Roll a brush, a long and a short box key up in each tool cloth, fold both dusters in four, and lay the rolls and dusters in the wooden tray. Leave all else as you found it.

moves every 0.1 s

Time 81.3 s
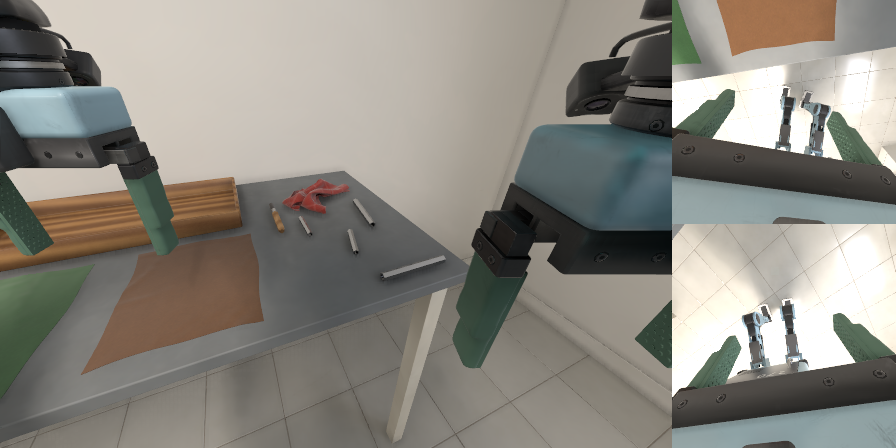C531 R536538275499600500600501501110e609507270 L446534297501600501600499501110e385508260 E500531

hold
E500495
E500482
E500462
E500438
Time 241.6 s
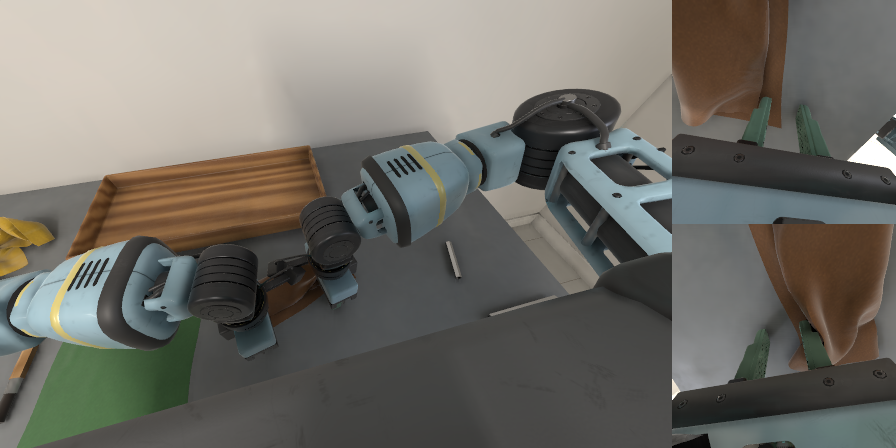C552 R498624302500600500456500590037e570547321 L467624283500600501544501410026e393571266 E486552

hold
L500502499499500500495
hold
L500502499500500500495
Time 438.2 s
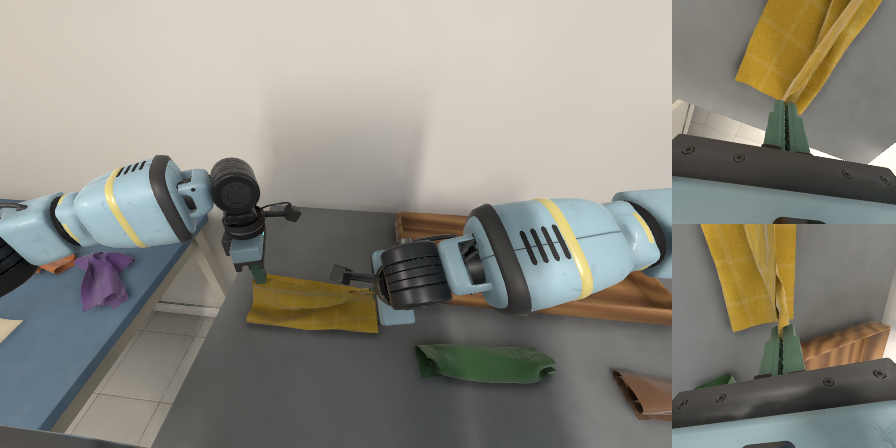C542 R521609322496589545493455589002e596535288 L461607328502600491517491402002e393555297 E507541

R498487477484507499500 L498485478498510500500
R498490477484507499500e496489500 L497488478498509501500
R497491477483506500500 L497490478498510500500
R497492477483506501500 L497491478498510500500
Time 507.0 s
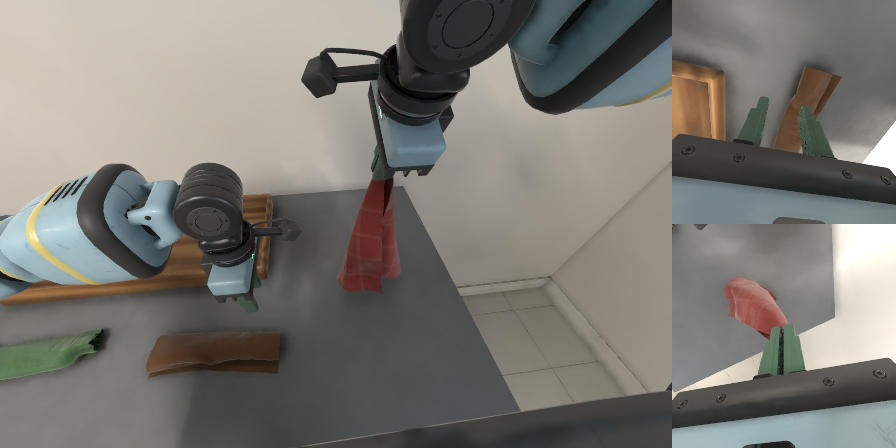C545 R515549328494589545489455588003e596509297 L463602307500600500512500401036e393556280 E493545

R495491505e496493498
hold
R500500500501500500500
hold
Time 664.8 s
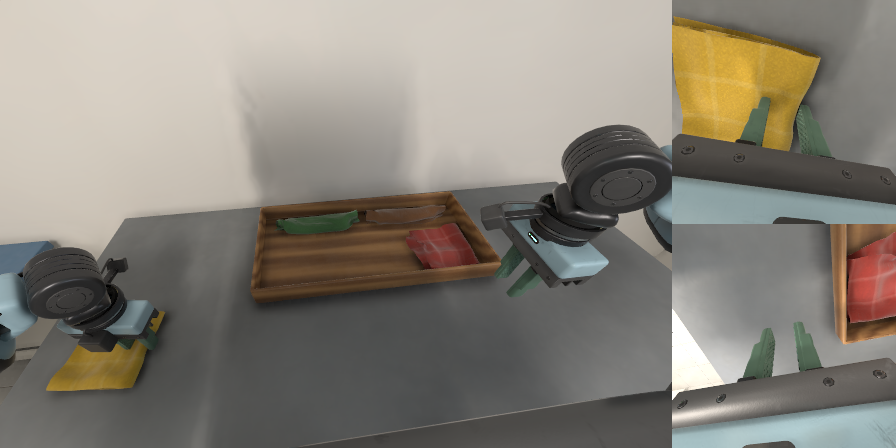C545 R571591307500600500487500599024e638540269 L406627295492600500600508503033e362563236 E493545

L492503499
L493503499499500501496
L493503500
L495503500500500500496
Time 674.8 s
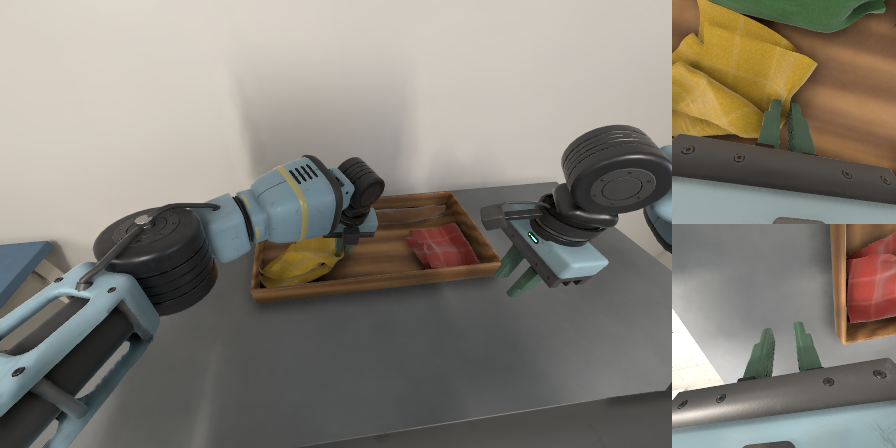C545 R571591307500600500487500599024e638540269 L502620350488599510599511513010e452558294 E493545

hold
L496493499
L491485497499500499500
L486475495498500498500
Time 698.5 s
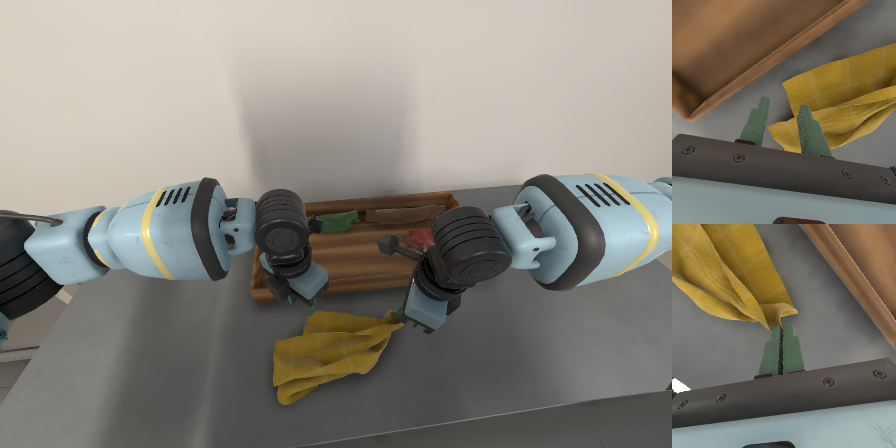C545 R531612303484598507539500592002e615541295 L484615310504600497579495439034e408555289 E493545

hold
R500500500
hold
L500500500500500500495
L502502500500501500500
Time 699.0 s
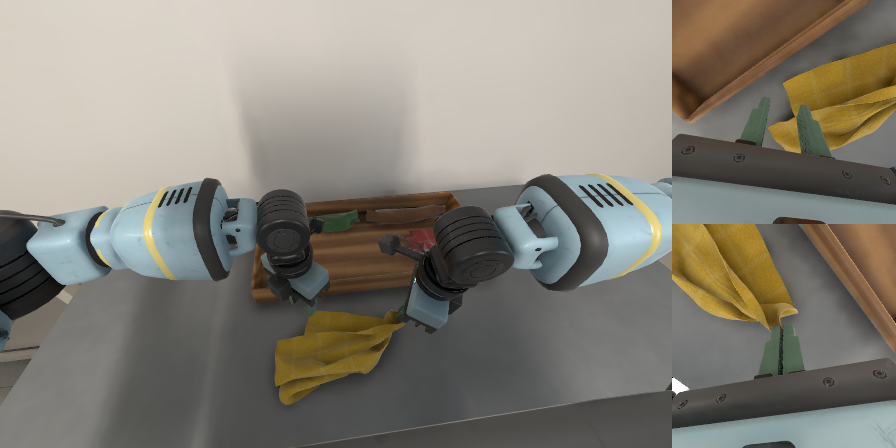C545 R531612303484598507538500592002e616541294 L484615310504600497579495439029e409555289 E493545

L503504501
L505506502500502500500
L507508503500503500500
L507509503500503500500
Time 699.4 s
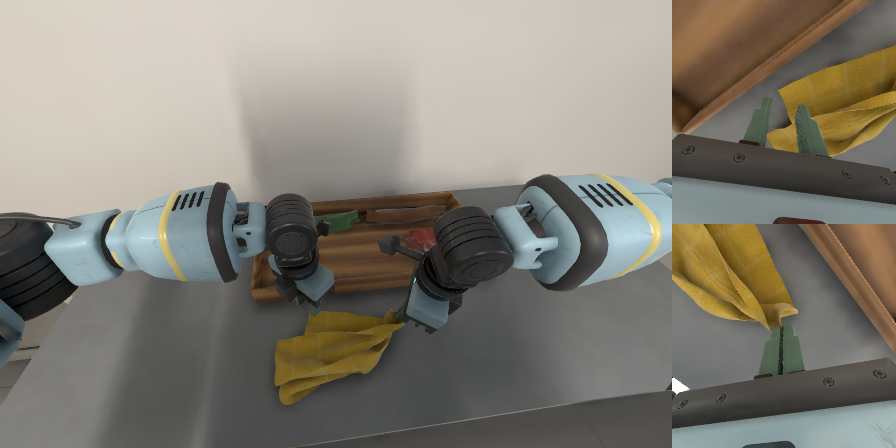C545 R531612303484598507538500592002e616541294 L486618311504600496577495436029e411557289 E493545

L506510502500503500500
L504511502
L502511501
L501511500e502502500
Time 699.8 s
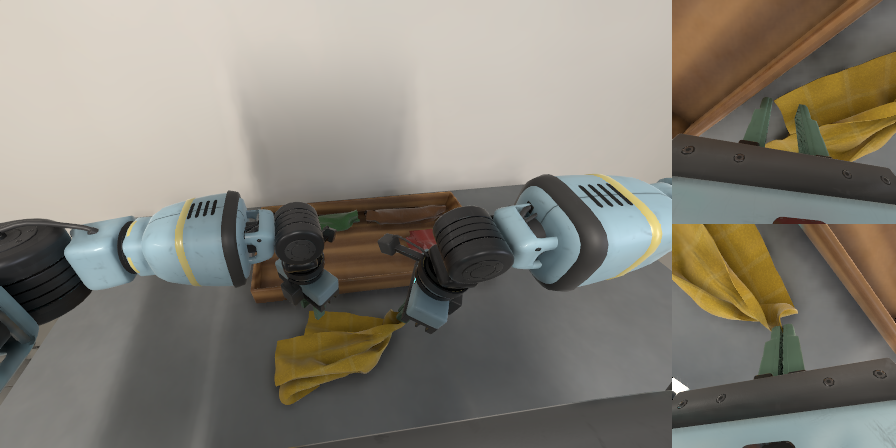C545 R531612303484598507538500592002e616541294 L488623312504600496576495435029e414559290 E493545

L500512500
L500509500
L500507500
L500503500
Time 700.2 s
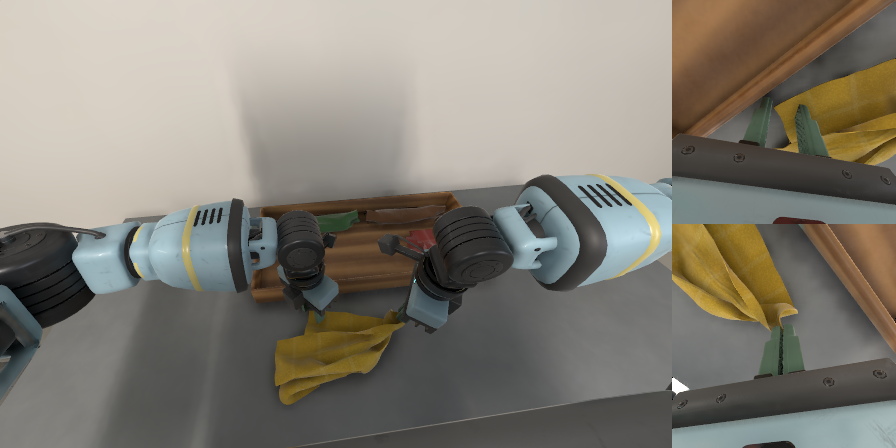C545 R531612304484598507538500592002e616541295 L488626312504600496576495435029e414561290 E493545

hold
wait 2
L500501500
L500502500
L500503500
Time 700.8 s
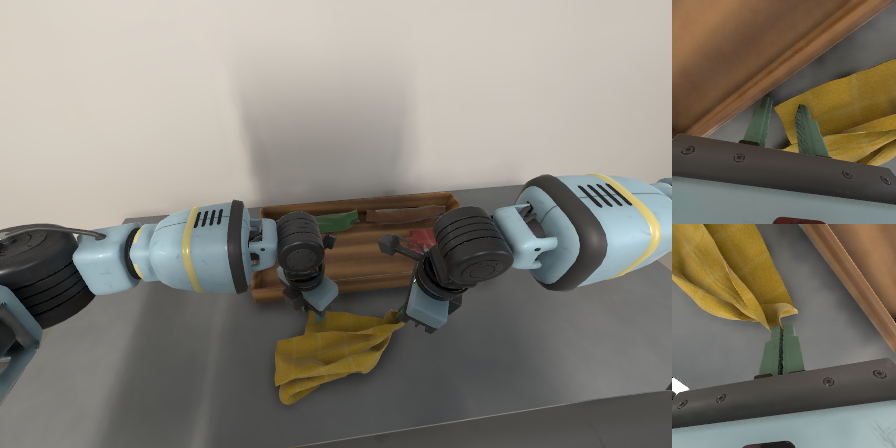C545 R531612304484598507538500592002e616541295 L488627312504600496576495435029e414561290 E493545

L501504500
L501505500
hold
L500504500
hold
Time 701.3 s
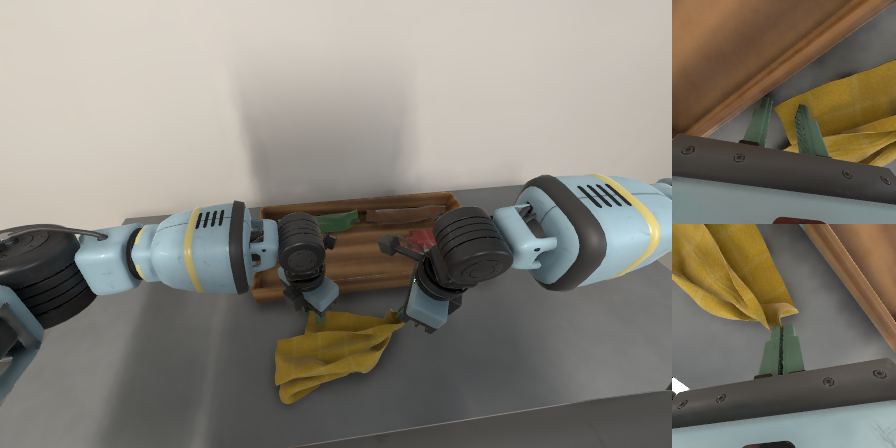C545 R531612304484598507538500592002e616541295 L488627312504600497576495435029e414561290 E493545

hold
hold
L501503500499500500494
hold
hold
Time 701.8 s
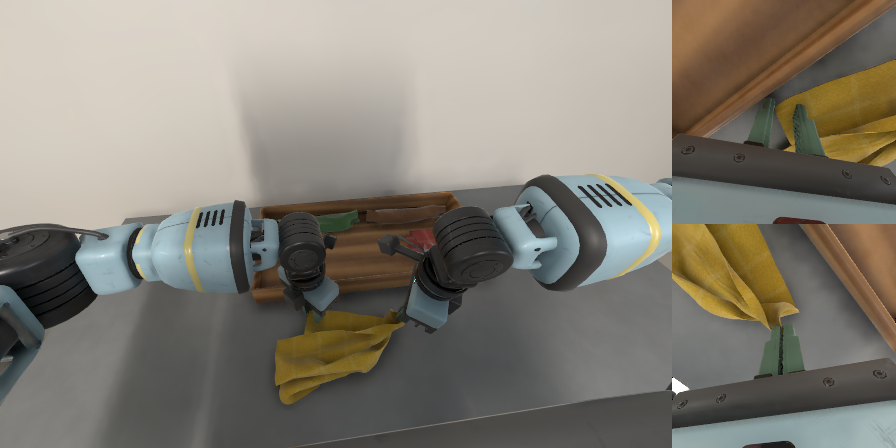C545 R531612304484598507538500592002e616541295 L488627312503600497576495435023e415561290 E493545

L501503499500500499494
R500500500
L500503500500500500494
L500504500
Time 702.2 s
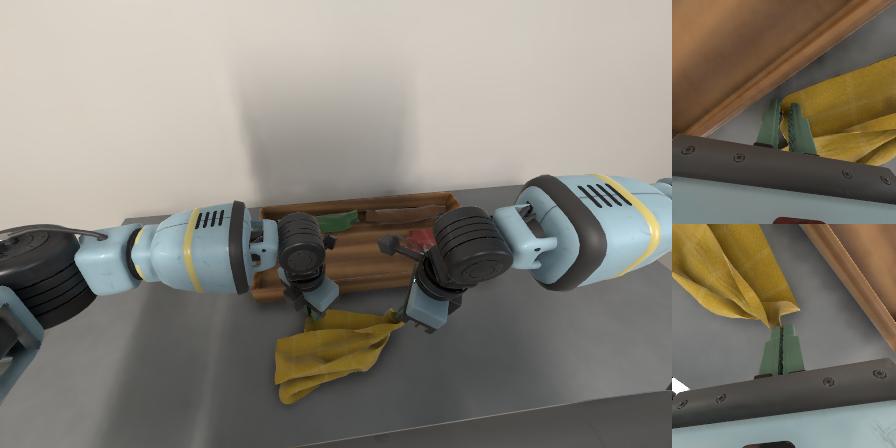C545 R531612304484598507538500592002e616541295 L488627312504600497576495435012e414561290 E493545

L499504500500500500496
hold
L499504500499500500497
hold
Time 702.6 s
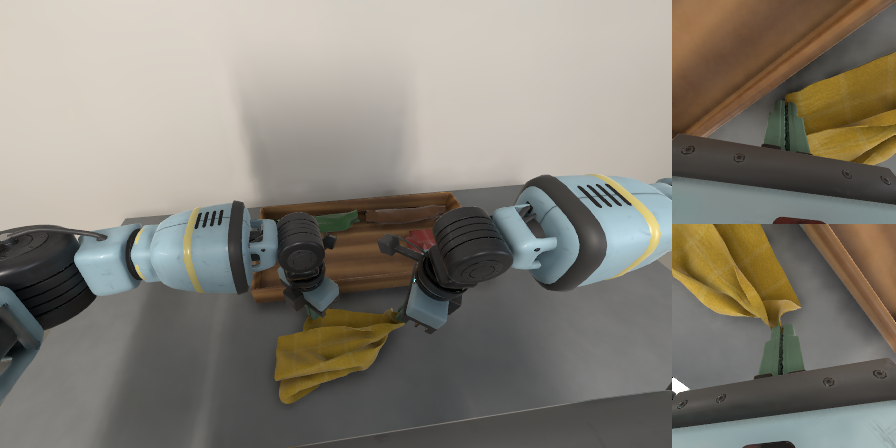C545 R531612304484598507538500592002e616541295 L488627312505600496576494435002e414562290 E493545

L499504500500500501500
hold
L499504500500500501497
hold
hold
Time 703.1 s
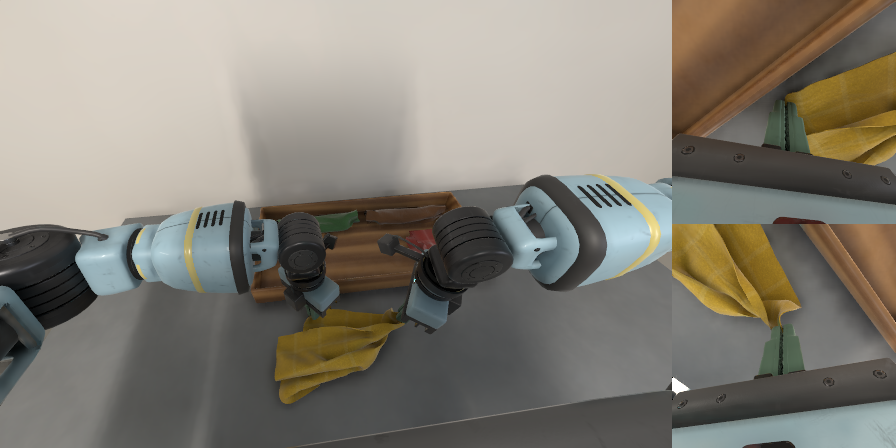C545 R531612304484598507538500592002e616541295 L488627312504600497576495435002e414561290 E493545

L499504500500500500504
hold
hold
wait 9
R500496501499499500500 L497497500500501501500
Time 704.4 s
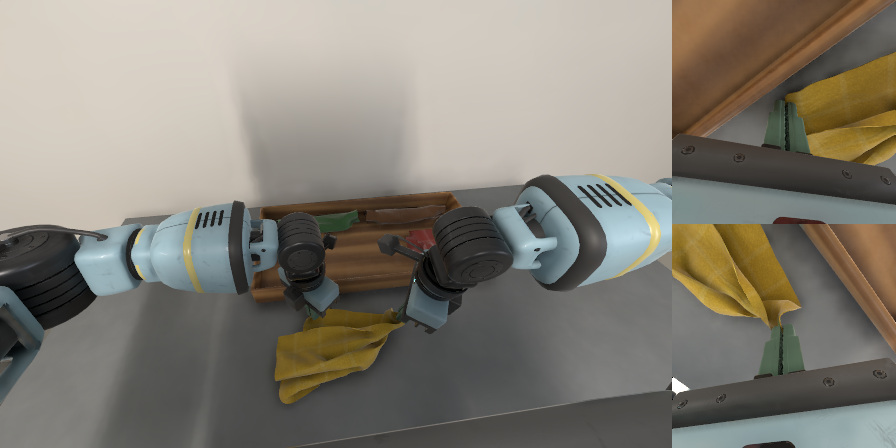C545 R531612303484598506538500592002e616541295 L488627312504600497576495435002e414561290 E493545

R499491502499497499500 L495490499500503501500
R498485503499496498500 L495480498501505501500
R498482503499496498500 L494474497502505502500
R497480503500496498500 L493471497502506502500
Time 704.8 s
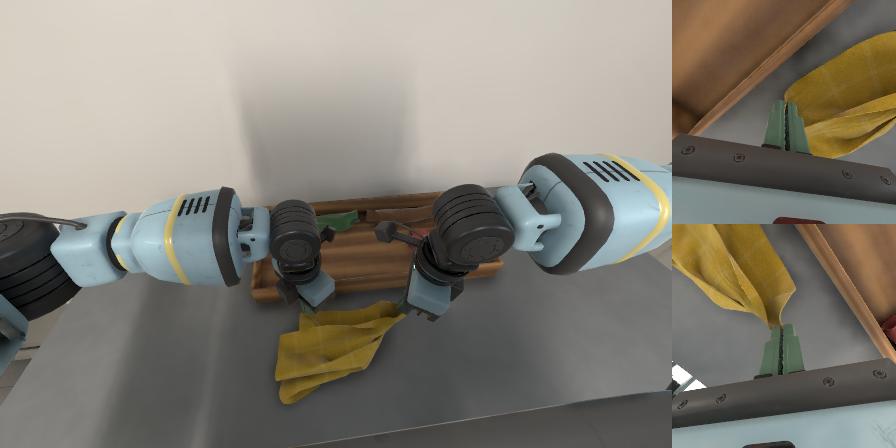C545 R531605305486599504533501594002e615538295 L486618311502600499571498430002e412557290 E493545

R497480503500495497500 L492471497501506502500
R496479504500495497500 L490472497502506503500
R495480505501495497500e491485504 L489472498503508503500
R494480506504494497500e490483504 L488472499504509503500e491479498
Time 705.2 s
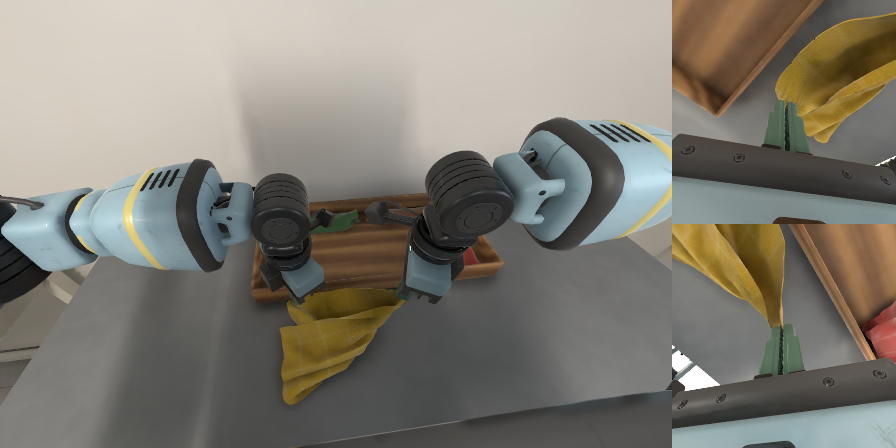C545 R529595307490599505526498597002e611532297 L481605310498600503563503422002e409549289 E493545

R494480506505493497500 L487473499504509503500e491479497
R493479505505494497500 L486473499504509503500e490480495
R492479506506494497500 L486474500505509503500
R492479507506494497500 L485474500505509503500
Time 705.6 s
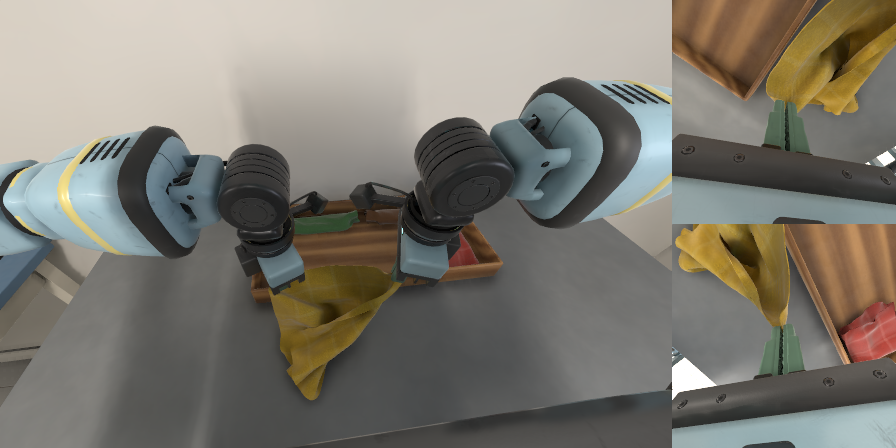C545 R525586309493599513516489598002e606525298 L475593309495599510551512415002e404541287 E493545

R492479506505493497500 L485474499505509503500
R492479506505493497500 L486473500505509503500
R492479506506494497500 L486474500505509503500
R493479506506494497500 L486473500505509503500
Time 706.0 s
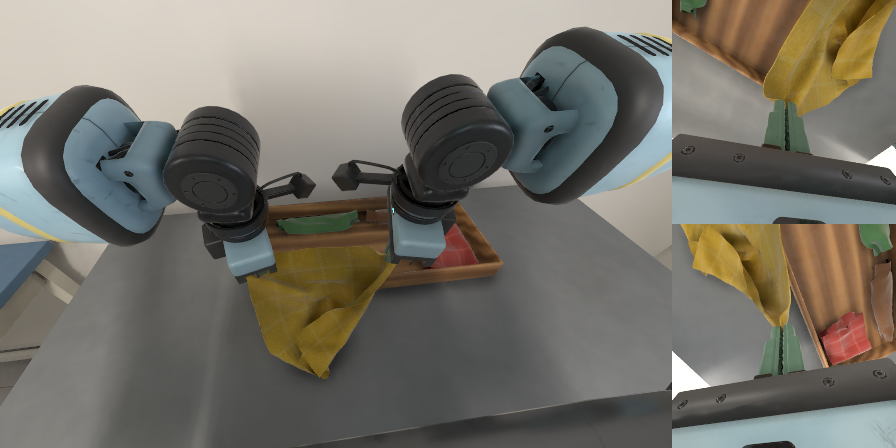C545 R522577312496598520505480598002e602520299 L469581309492598519538521410002e399534284 E493545

R493478506506494498500 L487472500505509503500
R493478505506494498500 L488473500506508503500
R493477505507495499500 L489472500507508502500
R494476505507495499500e494484495 L489471500507508502500e489483488
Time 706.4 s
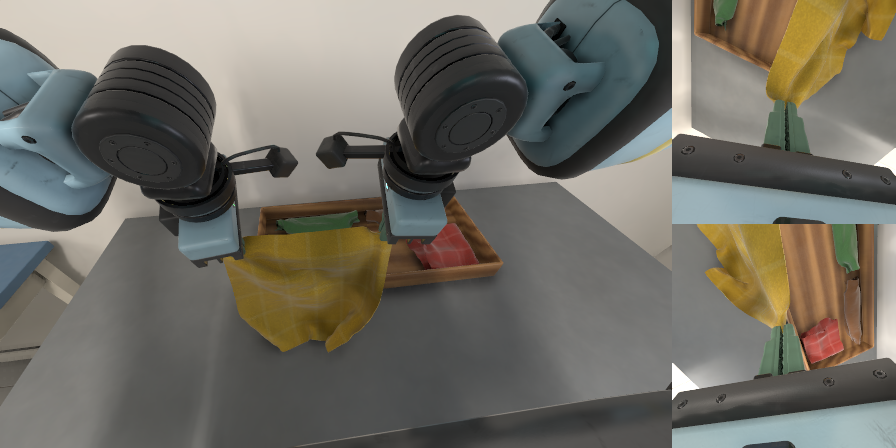C545 R519566314496595529497470595002e598514298 L464568309492595529526531408002e394527279 E493545

R494476505507495499500 L490472501506508502500e490483488
R494476504507495499500 L491472501506507502500
R494476504508496499500 L491472501507507501500
R496482504506497499500 L493478501506506501500
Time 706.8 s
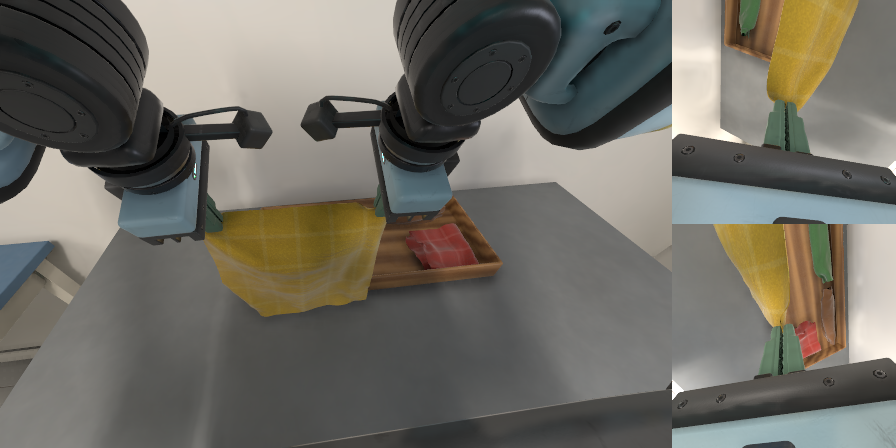C545 R516556316496592539490460591002e596508296 L459557309493592539515540410002e390522274 E493545

R497487503504497500500 L495483501504505501500
R499493502502498500500 L497492500
L499498500
R500500500
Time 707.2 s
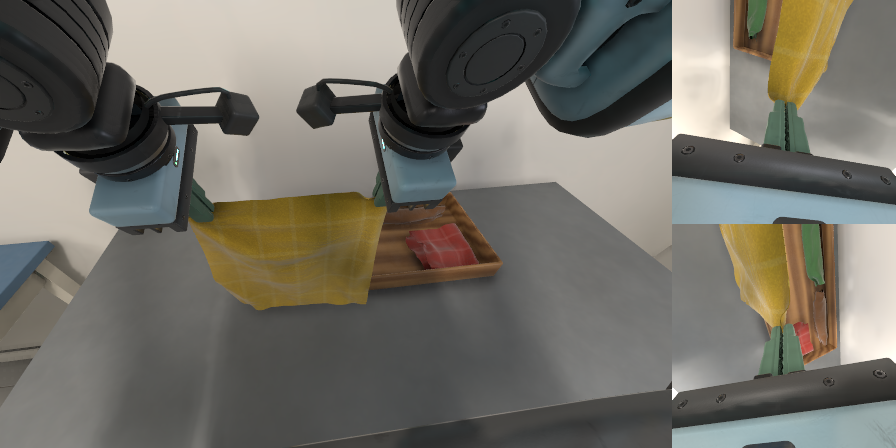C545 R516553317495591541488458590002e596506296 L458553309494591542511542410002e388520273 E493545

hold
L500500500501500500500
hold
hold
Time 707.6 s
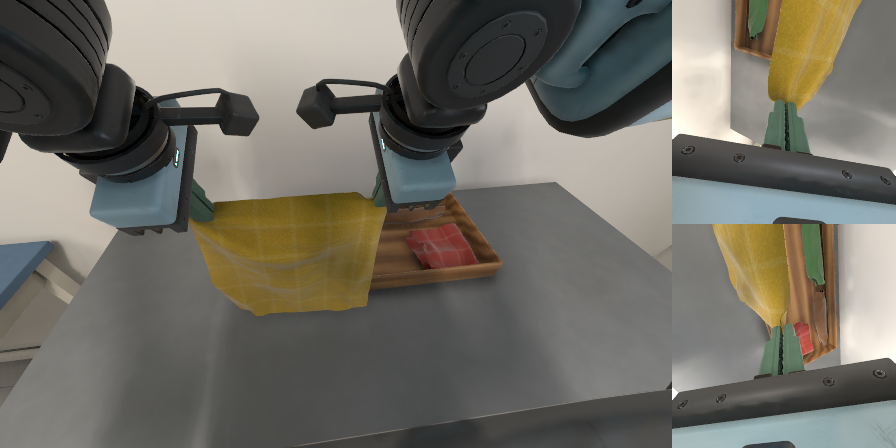C545 R516554317495591541488458590002e596506296 L458553309494590542511543410002e388520273 E493545

hold
hold
hold
hold
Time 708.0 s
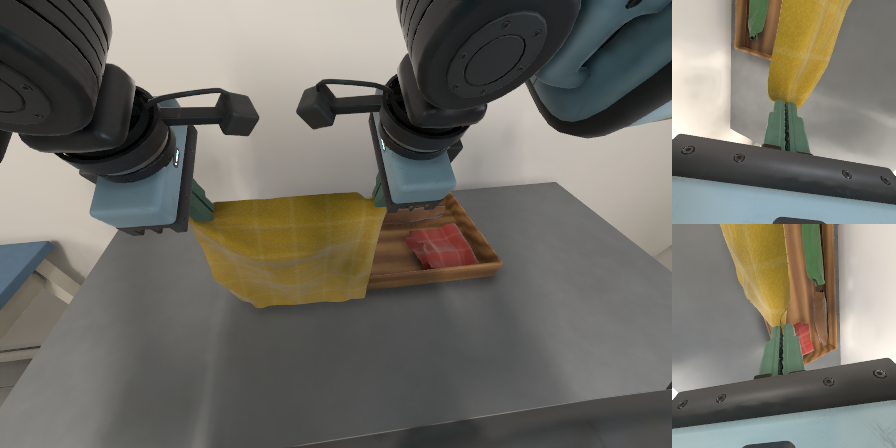C545 R516554317495591541488458590002e596506296 L458553309494590542511543410002e388520273 E493545

hold
hold
hold
hold
